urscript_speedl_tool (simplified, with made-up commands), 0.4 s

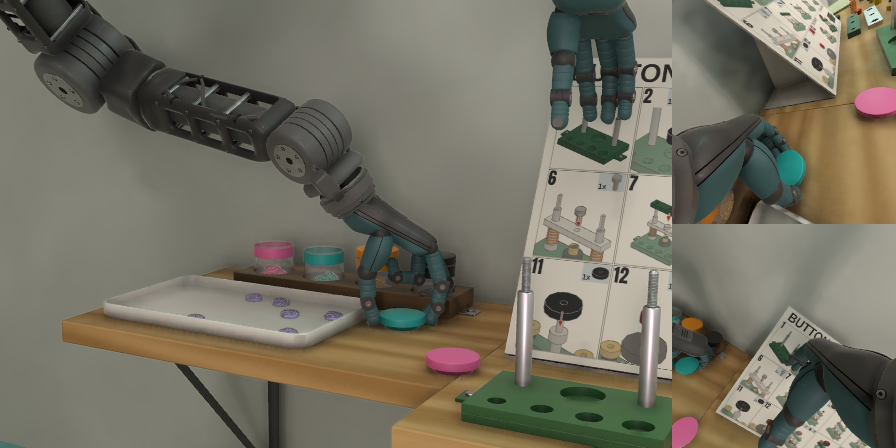R 230 60 953, 0 100 0, 50 0 86, 96, tips 15 -12 123, 21 106 124, 4 106 125, -13 107 122. L 76 297 1106, 0 100 0, -98 0 -19, 49, tips 15 -14 125, 24 -78 126, 6 -77 126, -10 -40 66. Camera 312, 0 17 98, 100 0 0

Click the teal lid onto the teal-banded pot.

right: speedl(in_tool([0.000, 0.000, 0.000, 0.00, 0.00, 0.00]), a=5)
right: rq_move(0)
right: set_thumb([0.000, 0.000, 0.000])
right: set_index([0.000, 0.000, 0.000])
right: set_middle([0.000, 0.000, 0.000])
right: set_ring([0.000, 0.000, 0.000])
left: speedl(in_tool([-0.001, 0.000, -0.006, 0.00, 0.00, 0.00]), a=5)
left: rq_move(174)
left: set_thumb([0.008, -0.077, -0.020])
left: set_index([-0.003, 0.031, -0.007])
left: set_middle([-0.001, 0.032, -0.011])
left: set_ring([0.000, 0.000, -0.006])
